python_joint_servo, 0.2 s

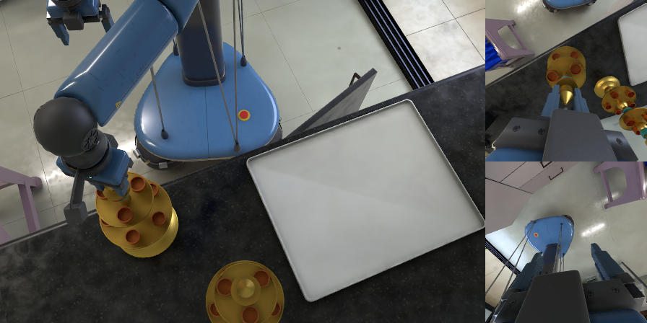R joints 2 -30 140 0 -109 -2, 240 -220 195, 0 0 -100, 0 -100 0, 94. L joints -32 61 35 0 -96 -168, 639 -127 310, 0 0 -100, 34 94 0, 27. Torso joints 835. Base. Camera 910 74 1062, -37 3 -93, 8 100 0
right.servo_j([0.027, -0.532, 2.442, 0.000, -1.910, -0.027])
right.gripper.move(0.094)
left.servo_j([-0.550, 1.068, 0.609, 0.000, -1.675, -2.934])
left.gripper.move(0.027)
torso.move(0.835)
base.move(0.000, 0.000, 0.000)

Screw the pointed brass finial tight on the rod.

left.servo_j([-0.550, 1.069, 0.604, 0.000, -1.673, -2.899])
left.gripper.move(0.042)
